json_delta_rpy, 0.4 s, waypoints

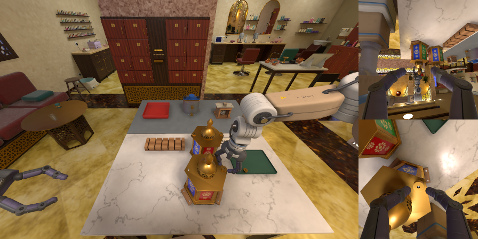R 347 -254 211, 1 4 -100, -80 -60 -3, 29, tips 0 -23 146, 0 22 147. L 304 328 320, 9 -82 -57, 99 11 0, 49, tips 0 33 146, 0 -32 147. Base. Camera 100 -11 702, 77 -12 -63, -15 -99 0

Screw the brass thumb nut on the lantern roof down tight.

{"right": {"position": {"x": 0.0, "y": 0.2, "z": 0.0}, "rotation": {"roll": -1.1, "pitch": -2.3, "yaw": 49.5}, "thumb": {"thumb_x": 0.0, "thumb_y": 0.4, "thumb_z": 0.1}, "index": {"index_x": 0.0, "index_y": 0.0, "index_z": 0.2}}, "left": {"position": {"x": 0.0, "y": -0.1, "z": -0.1}, "thumb": {"thumb_x": 0.0, "thumb_y": 0.4, "thumb_z": -0.5}, "index": {"index_x": 0.0, "index_y": -1.1, "index_z": -0.4}}, "base": {"forward": -0.1, "left": 0.0, "turn_left": 0.1}}
